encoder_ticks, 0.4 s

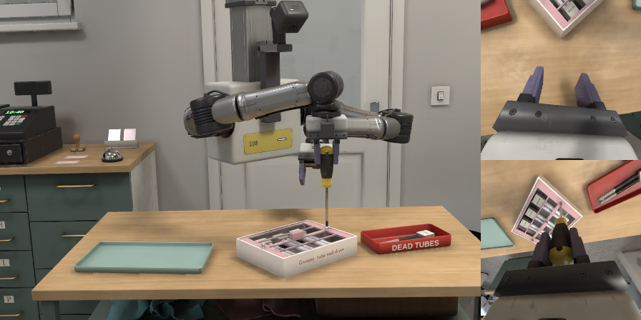R joints 100 30 -85 64 -87 103 -107, 653 -237 225, 0 0 -100, 62 79 0, 31. L joints 84 11 -84 108 -124 69 50, 483 -132 126, 42 -49 -76, -76 -65 0, 56. Torso joints 253. Base. Camera 1675 -1148 496, -82 53 -19, 55 84 -3
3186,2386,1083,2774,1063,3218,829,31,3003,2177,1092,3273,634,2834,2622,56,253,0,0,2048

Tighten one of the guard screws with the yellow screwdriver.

3191,2389,1059,2780,1077,3202,1126,21,3003,2178,1092,3274,634,2834,2622,56,253,0,0,2048
